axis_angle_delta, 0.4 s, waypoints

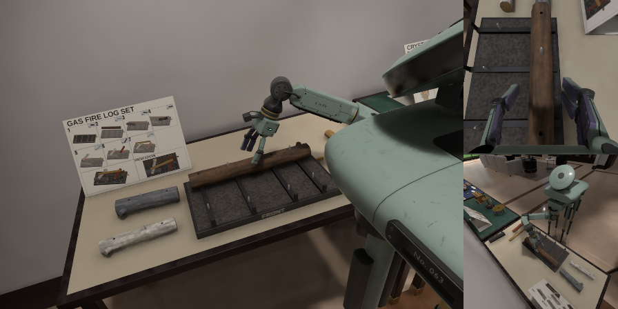R 680 166 118, 1 49 -87, 100 -1 1, 76. Base. Camera -142 404 711, 81 -17 -57, -28 -95 -12

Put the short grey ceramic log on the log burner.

position: 0.6 15.9 1.8; rotation: -0.27 0.26 -0.93 0.9
base: 0.0 0.0 0.0
